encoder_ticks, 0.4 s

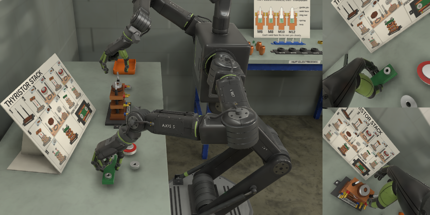R joints 120 15 -98 110 -99 85 -89, 431 12 217, -1 -8 -100, 100 3 -1, 63, tips 15 8 125, 24 86 125, 6 86 125, -10 41 66, -21 39 59. L joints 97 90 -109 118 64 -47 35, 425 401 39, -1 0 -100, -100 4 1, 29, tips 15 -25 124, 23 -70 125, 5 -70 125, -10 -43 56, -22 -42 51. Torso joints 358. Base. Camera 290 1220 755, -3 -86 -51, -100 3 2
3419,2221,930,3297,924,3019,1039,63,15,8,125,24,86,125,6,86,125,-10,41,66,-21,39,59,3148,3075,812,3389,2772,1508,2449,29,15,-25,124,23,-70,125,5,-70,125,-10,-43,56,-22,-42,51,358,0,0,2048

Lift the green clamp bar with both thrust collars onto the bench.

3368,2208,882,3329,851,2995,1098,63,15,8,125,23,87,125,6,86,125,-10,41,66,-21,39,59,3119,3071,794,3387,2726,1553,2476,15,19,-65,106,21,-47,117,5,-49,116,-10,-42,56,-22,-42,51,358,0,0,2048
